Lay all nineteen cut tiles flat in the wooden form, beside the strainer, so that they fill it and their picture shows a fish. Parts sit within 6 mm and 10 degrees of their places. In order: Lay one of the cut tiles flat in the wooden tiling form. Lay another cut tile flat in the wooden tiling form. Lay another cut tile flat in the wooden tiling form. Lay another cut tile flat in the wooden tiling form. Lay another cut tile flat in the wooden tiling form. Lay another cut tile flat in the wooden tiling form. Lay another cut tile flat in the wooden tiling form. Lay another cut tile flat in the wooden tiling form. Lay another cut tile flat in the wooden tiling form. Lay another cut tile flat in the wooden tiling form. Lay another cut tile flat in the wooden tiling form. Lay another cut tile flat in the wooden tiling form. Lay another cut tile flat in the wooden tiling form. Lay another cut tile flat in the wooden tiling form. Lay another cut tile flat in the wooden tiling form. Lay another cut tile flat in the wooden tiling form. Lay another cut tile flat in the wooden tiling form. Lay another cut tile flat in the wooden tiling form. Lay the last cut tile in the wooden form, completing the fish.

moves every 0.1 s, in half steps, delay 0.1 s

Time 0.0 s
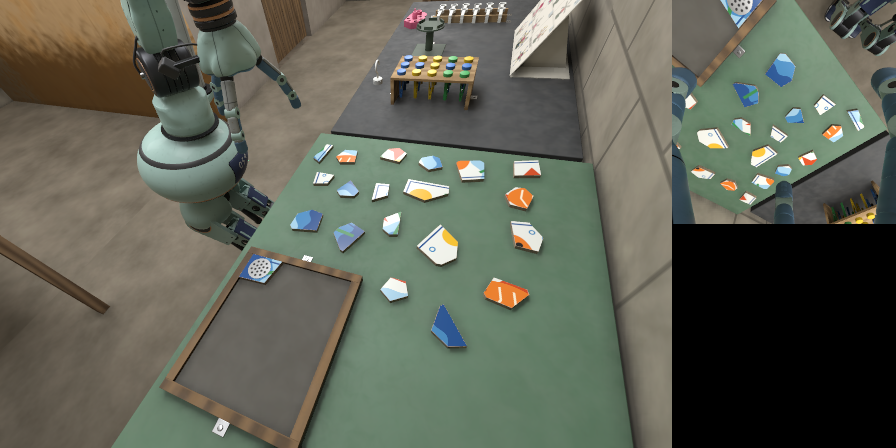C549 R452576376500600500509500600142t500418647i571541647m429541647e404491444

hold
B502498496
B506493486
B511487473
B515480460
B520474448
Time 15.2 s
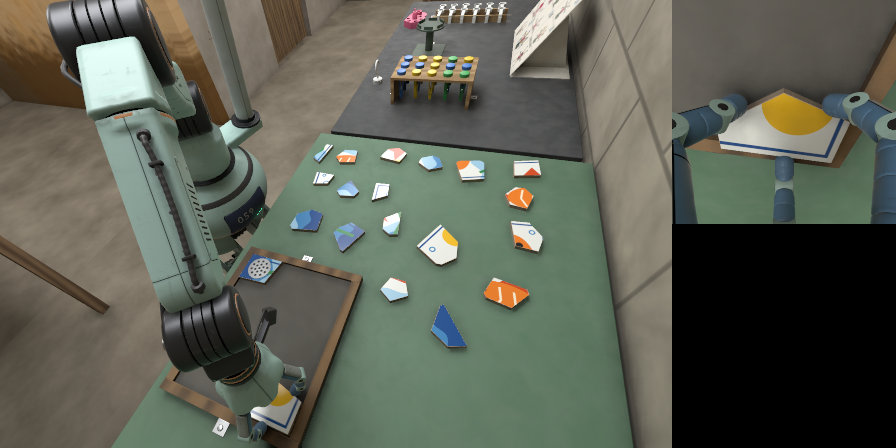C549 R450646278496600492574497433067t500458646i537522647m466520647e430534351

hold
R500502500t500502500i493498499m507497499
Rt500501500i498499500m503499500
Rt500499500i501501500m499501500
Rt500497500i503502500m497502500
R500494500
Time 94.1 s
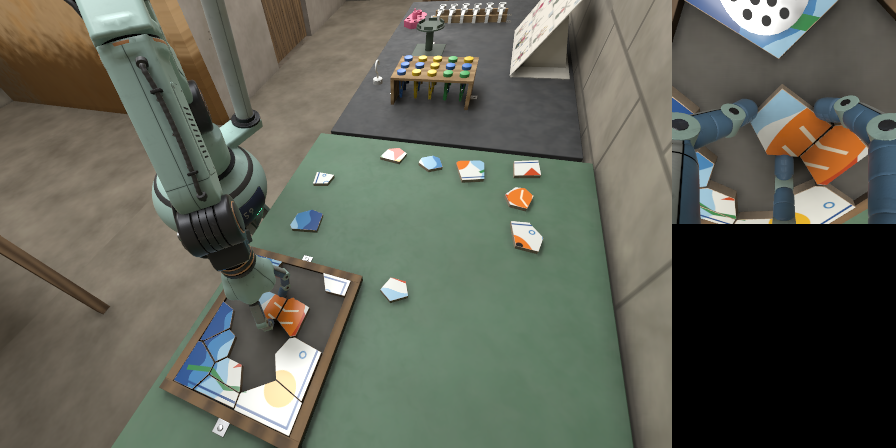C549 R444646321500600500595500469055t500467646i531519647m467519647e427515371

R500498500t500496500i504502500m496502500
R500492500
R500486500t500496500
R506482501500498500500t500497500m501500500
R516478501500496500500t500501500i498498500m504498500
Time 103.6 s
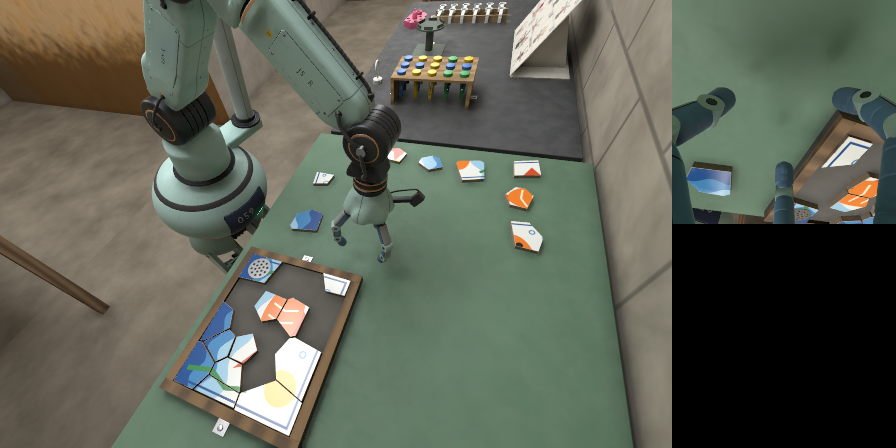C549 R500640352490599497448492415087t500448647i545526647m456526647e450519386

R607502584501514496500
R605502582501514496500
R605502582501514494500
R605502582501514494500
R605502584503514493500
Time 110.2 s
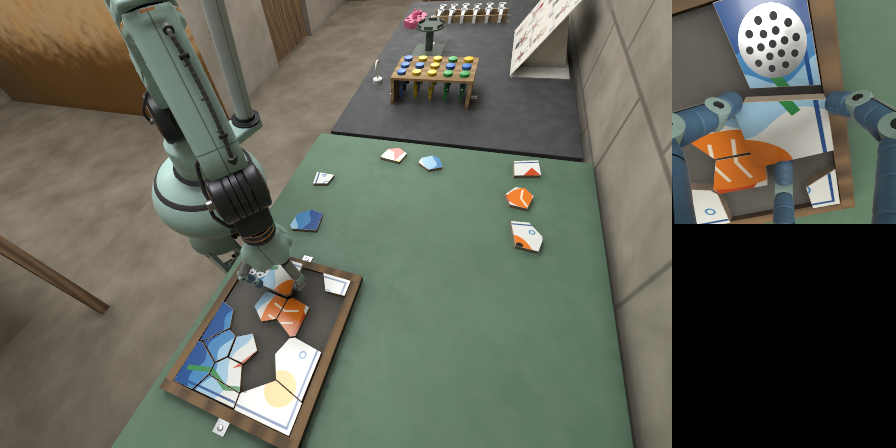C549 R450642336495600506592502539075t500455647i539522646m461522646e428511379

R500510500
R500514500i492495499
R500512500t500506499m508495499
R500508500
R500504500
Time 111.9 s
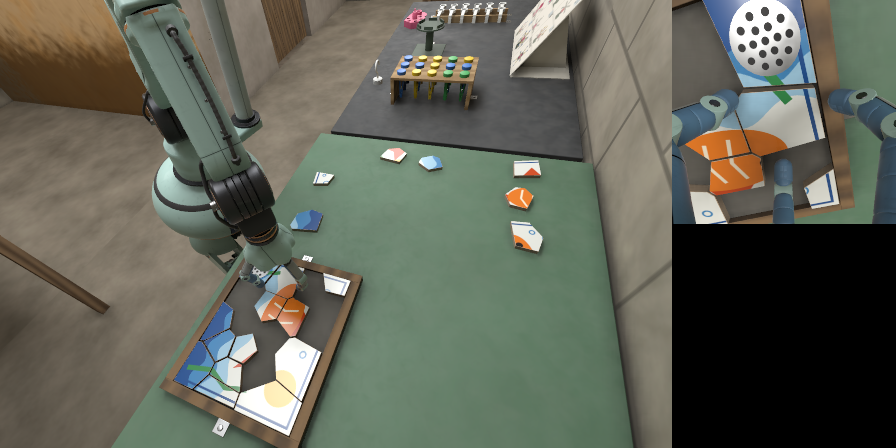C549 R452642336496600506593502537081t500451647i542524647m458523647e429511379

R600478538499528496500t500512500i489494500m511494500
R616484545499532494500t500512500i489494500m511494500
R620490548498536492500t500512500i489494500m511493500
R623496550498536488500t500502499i498499499m503498499
R623500550499536486500t500505499i493496498m507496498
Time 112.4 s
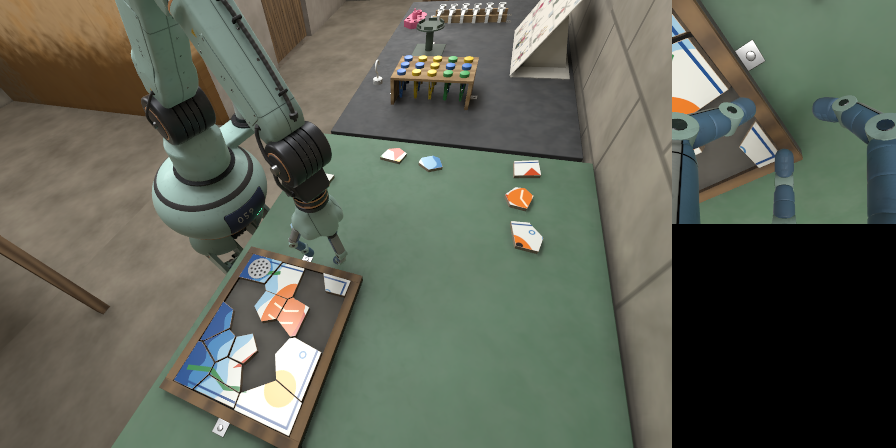C549 R479637347500600504599499510050t500467647i529517647m472516647e436511385

R623500550499536486500t500501500i499499500m502499500
R620500548501536485500t500506499i494497499m506496498
R622500548501536484500t500507498i493496498m508495497
R623502550502536481500t500500501i500500501m501500500
R621502550502534479500t500502500i497498500m503499500
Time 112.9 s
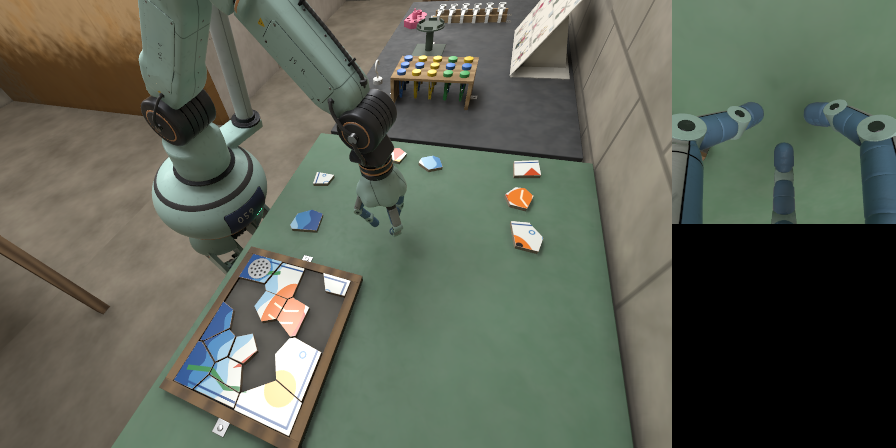C549 R513636360513599500596488476034t500474645i522513645m479512645e447516389

R623500550502534479500t500499502i502501502m497502503
R623500550504536479500t500502499i497498499m502499500
R623502550505536476500t500500501i501501501m497501501
R622502548507534476500m498501500
R622502548507532476500i502501501
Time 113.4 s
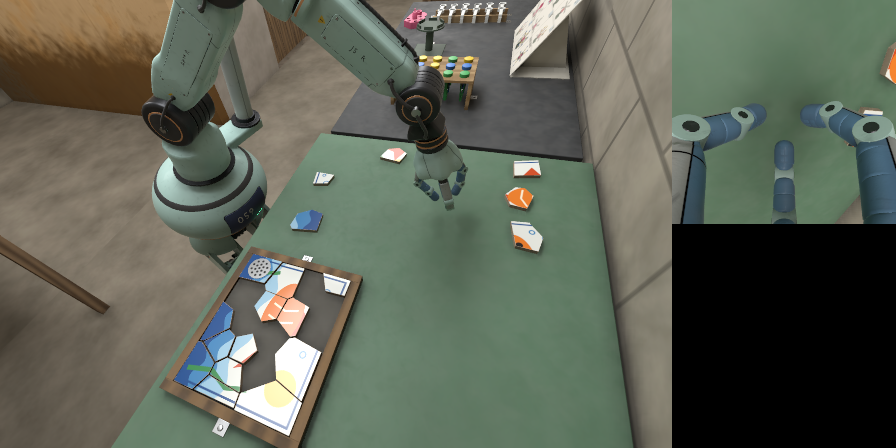C549 R547637373530595495580473446032t500475646i520512646m480512646e461525395

R623502550507534474500
R623502550508534472500
R620502548510532471500
R622506548512530471500
R623512550512530469500
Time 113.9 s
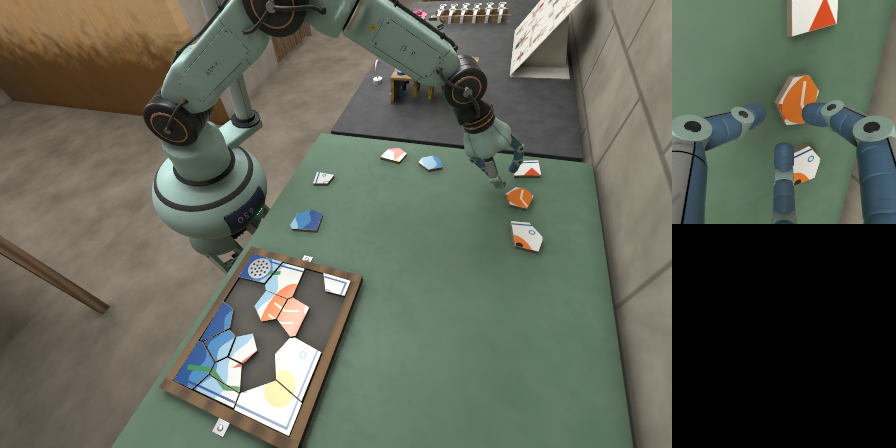C549 R580637387548587490551463422035t500475647i522513647m478513646e475540402

R620516548512530469500
R607518543512524471500
R591522534511520473500
R560518522508514482500
R531512510504506489500
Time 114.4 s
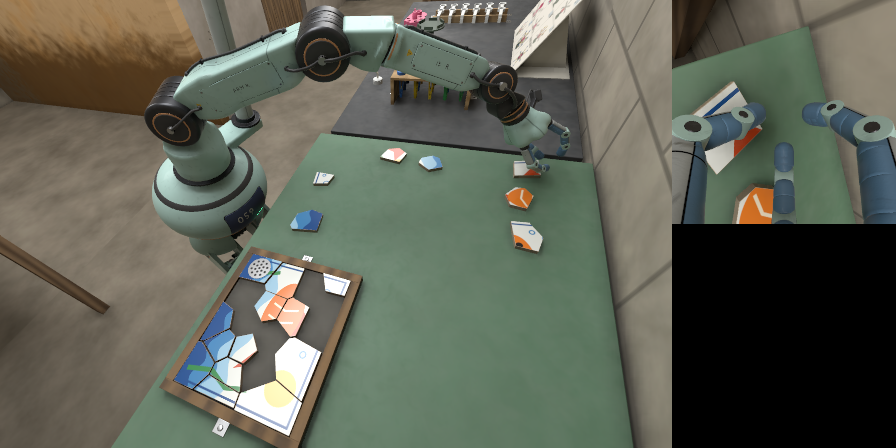C549 R611640399565575485521464409035t500475647i522513647m478513646e488566411

R513506503501502494500
hold
hold
hold
R502508498
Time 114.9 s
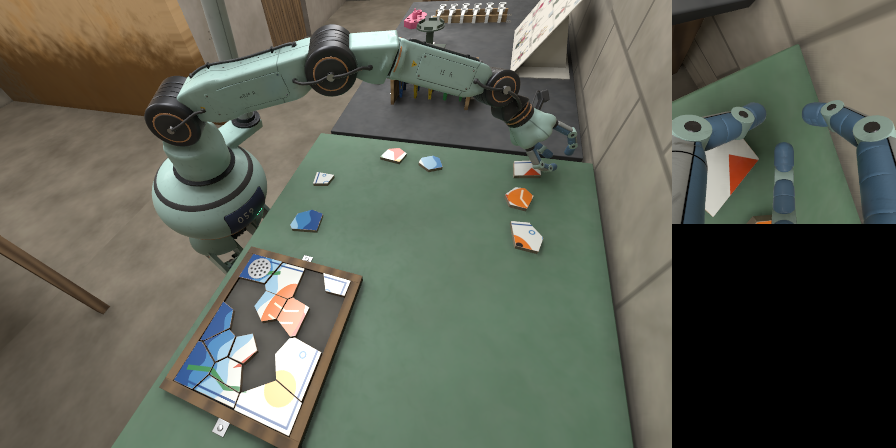C549 R615642400568572485516465408035t500475647i522513647m478513646e489572412

R502518500
R500524500
R500524500
R500518500
R500512500
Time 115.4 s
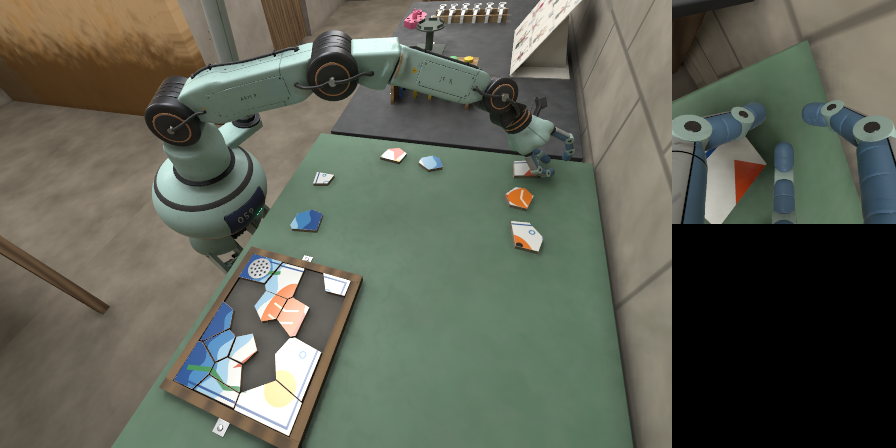C549 R615646400568572485516465408035t500475647i522513647m478513646e490575412

R492508502500500502500
R482504504501500506500
R463500508503500514500
R446498513504500520500t500499500
R434498516505500523500
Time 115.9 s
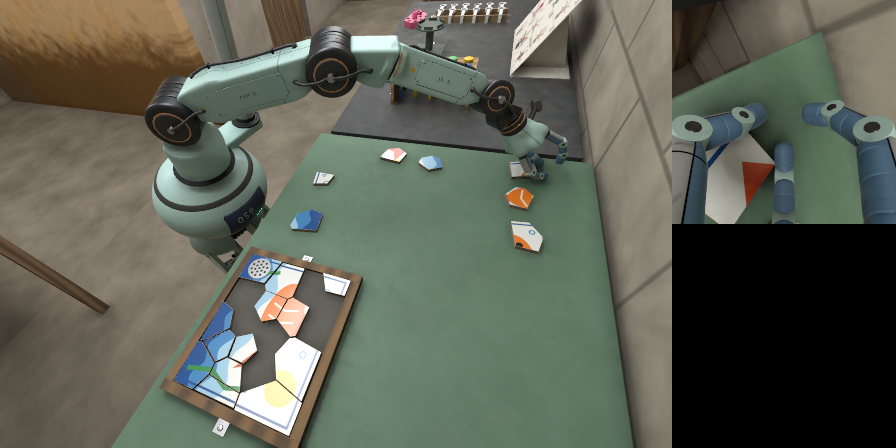C549 R611648401564575485518467407035t500475647i522513647m478513646e489571412

R430500515506500527500
R428500515506500527500
R430500515508500527500
R433500514507500525500
R439500513505500523500
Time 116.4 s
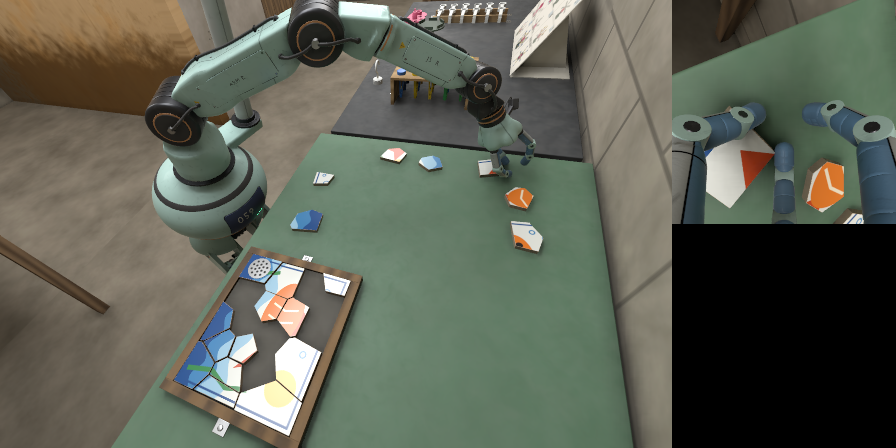C549 R591648405546588490525477406035t500474647i522513647m478513646e484555412

R457500509504500518500
R477498505502500510500
R488494502501500506500
R496486501501498504500
R498480500497490505500
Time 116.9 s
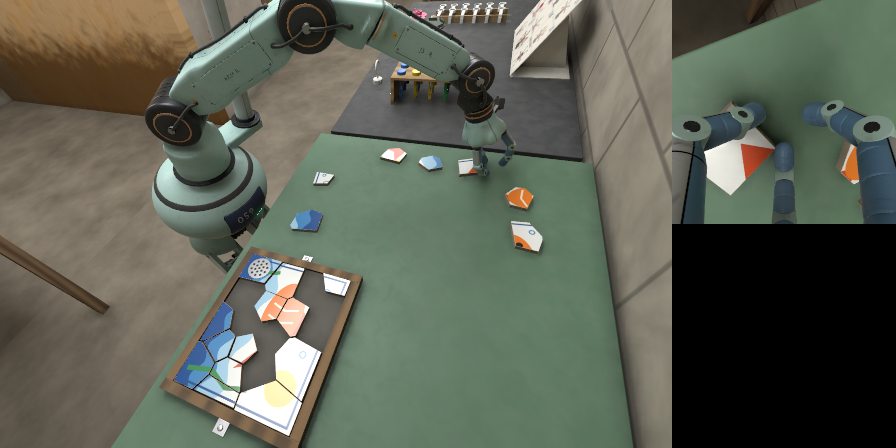C549 R581648408534594492527483405035t500474647i522513647m478513646e482550412

R494478501494480509500t500494500i505503500m495503500
R488480502491462516500t500483500i515509500m485509500
R482484504490448520500t500481500i517510500m483509500
R480490504488440523500m487507500
R478496505491434524500
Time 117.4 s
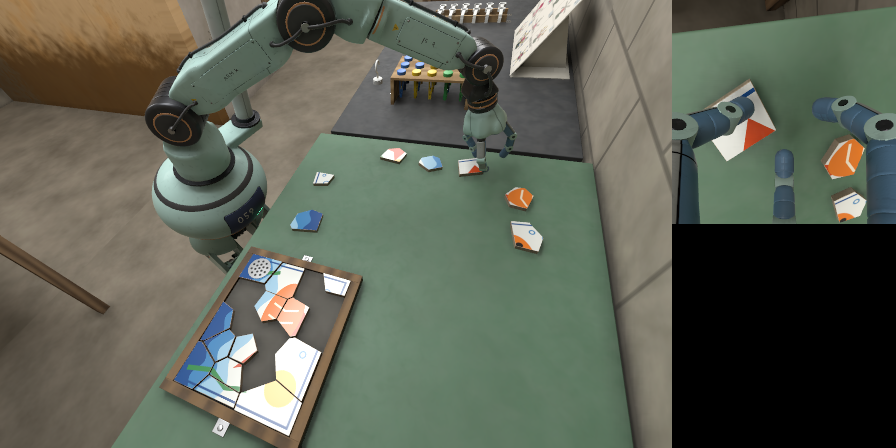C549 R578643408525597495554482418061t500460647i533519647m467519647e482550412

R478502505493434524500
R480506504497434523500
R482506504498440521500
R484508503499450516500
R488506502500466512500
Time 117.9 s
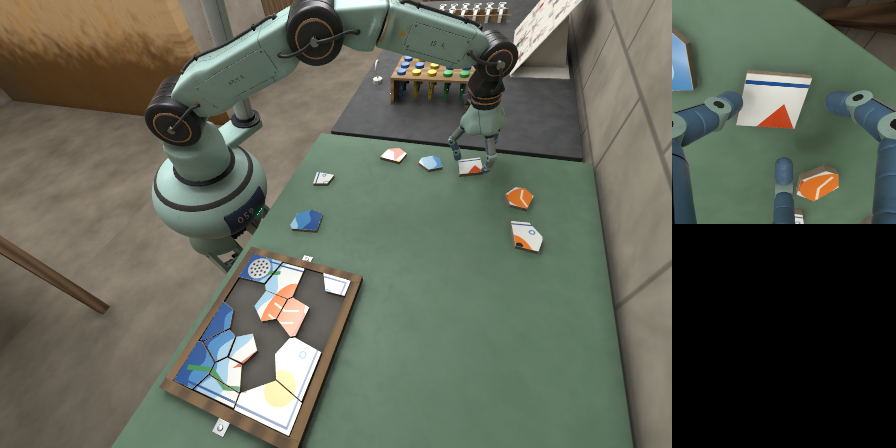C549 R572643410506600499594494465075t500454647i539523647m461522646e485556412

R494504501501482506500
hold
hold
hold
R500504502500492502500
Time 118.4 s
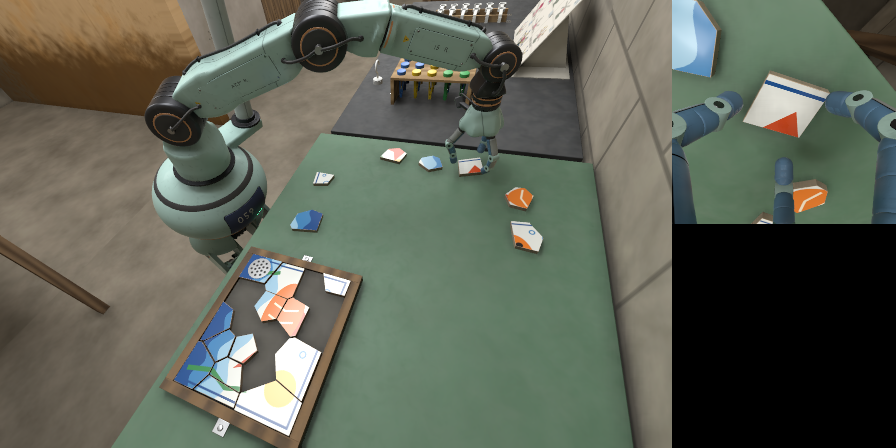C549 R570644410501600500598499481075t500454647i539523647m461523646e486559412

R501508506500484502500
R502510508500482500500
R501510506500482500500
R501518504
R500526502
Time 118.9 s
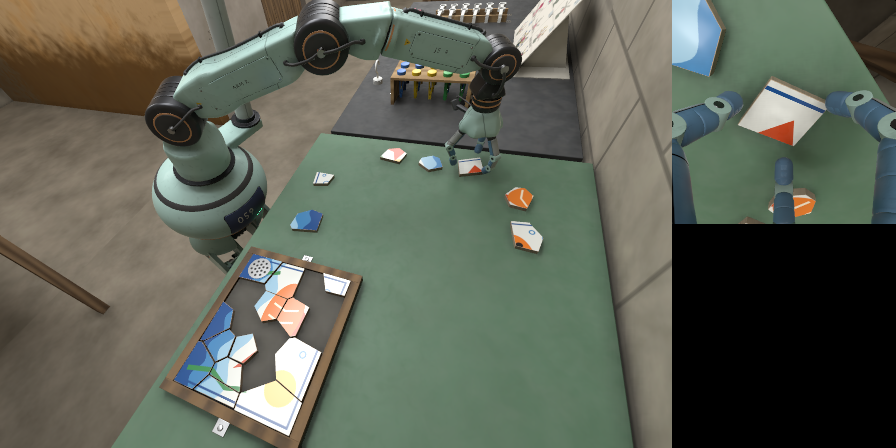C549 R570646411500600500600500494075t500454647i540523647m461523646e486561413

R500522500
R500514498t500505500i496497500m504498500
hold
Rt500505500m504498500
Rt500506500i495498500m504498500
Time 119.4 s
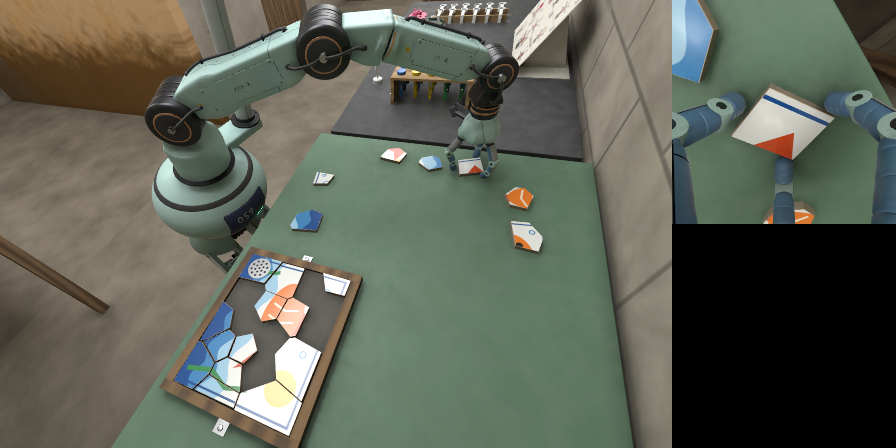C549 R570650411500600500600500495071t500458647i539522647m462522646e487563413

Rt500506500i495498500m504498500
Rt500506500i495498500m504498500
Rt500501500i499500500m501500500
Rt500504499i495497499m504497499
Rt500507498i491494498m509495498
Rt500510497i487492497m512493497
R500502500i488493497
R498490500m512493497
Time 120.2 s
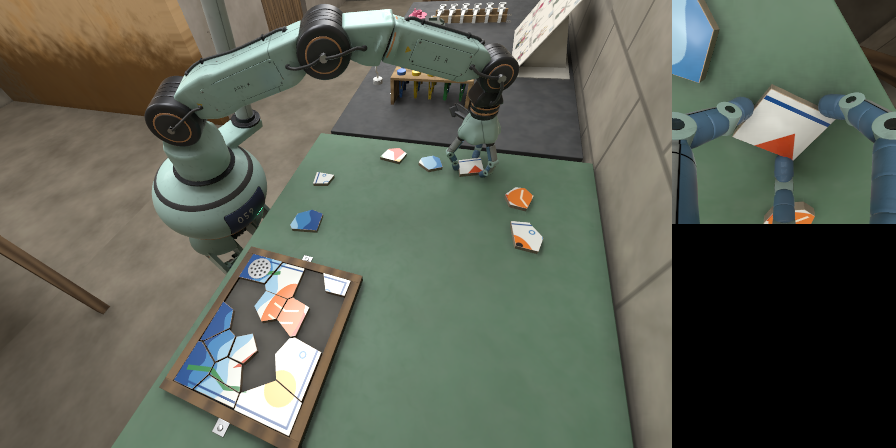C549 R570650411500600500600500495061t500464646i535519646m466520646e487563413

R495476497i489495497
R487466484500508500500
R471466469498518502500
R448466446498530502500
R427470425498540502500
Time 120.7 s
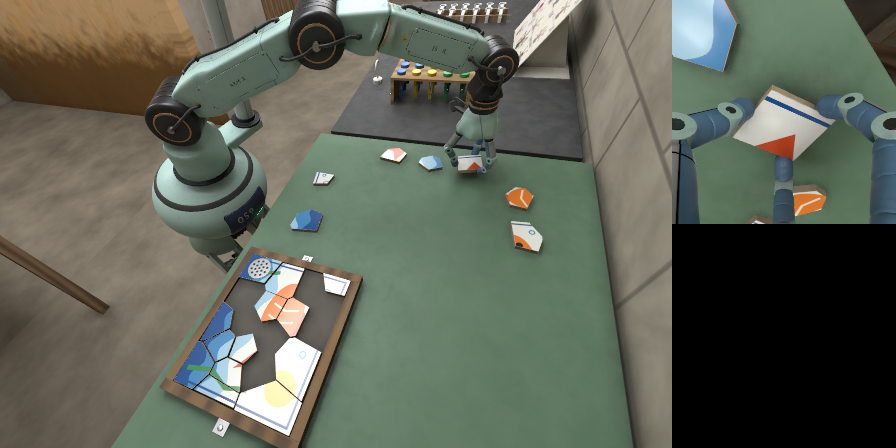C549 R567644408499600500599501489060t500465646i534519646m466520646e484556411

R414478412496546503500
R411488408496550503500
R411494404496552503500
R411498406496550503500i489496498
R411500408495550503500
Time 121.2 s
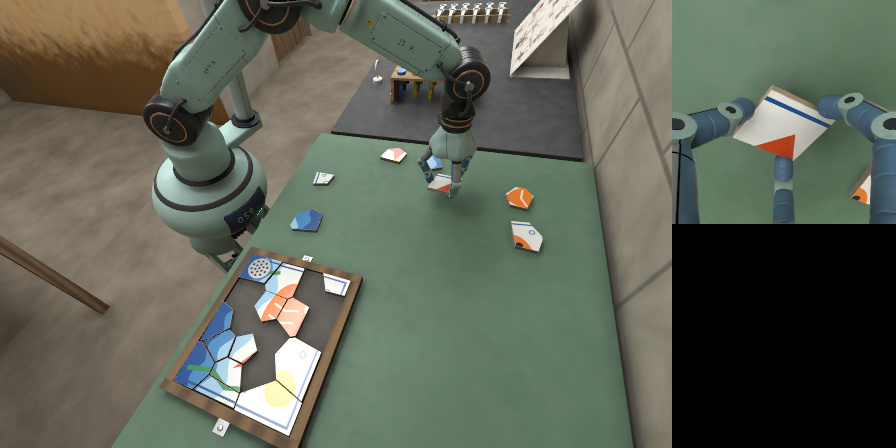C549 R544639385498600498585501447060t500465646i534519646m466519646e471535399

R411498406495552503500
R411498406495550503500
R409500407495550503500
R411500408495550503500
R411498406494552501500
